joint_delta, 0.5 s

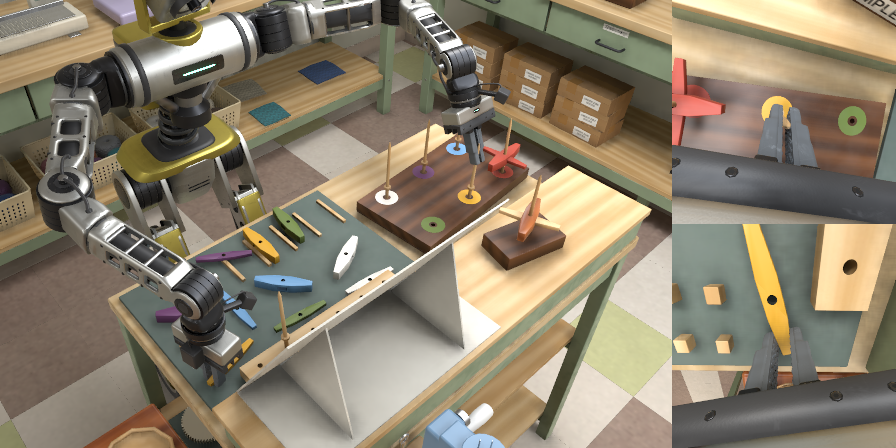R joints 83 32 -94 53 -90 80 -86, 583 -283 22, 0 0 -100, 96 29 0, 14. L joints 106 69 -107 91 -94 66 26, 533 412 143, 41 1 -91, 5 -100 1, 5. Torso joints 378. Base. Camera 1229 -530 964, -58 46 -67, 62 78 0

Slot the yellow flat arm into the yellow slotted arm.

R500500500500500500500486 L500500500501499500501531 B500500500
